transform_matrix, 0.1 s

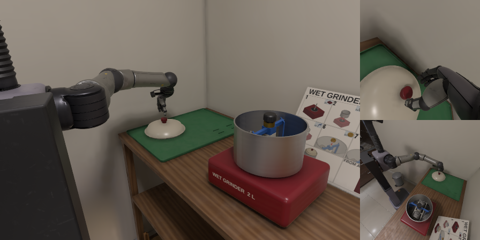R 571 -470 111, 0 0 -100, 100 9 0, 50, tips 12 8 104, 18 71 106, 3 71 106, -11 71 102. Base. Camera -568 -209 532, 89 -27 -38, -31 -95 -6
matrix: -0.092 0.996 -0.005 0.571 0.996 0.092 0.002 -0.470 0.002 -0.004 -1.000 0.111; gripper: 0.050; thumb: 0.012 0.008 0.104; index: 0.018 0.071 0.106; middle: 0.003 0.071 0.106; ring: -0.011 0.071 0.102
base: 0.000 0.000 0.000

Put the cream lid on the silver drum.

matrix: -0.091 0.996 -0.001 0.572 0.996 0.091 0.001 -0.471 0.001 -0.001 -1.000 0.105; thumb: 0.013 0.008 0.104
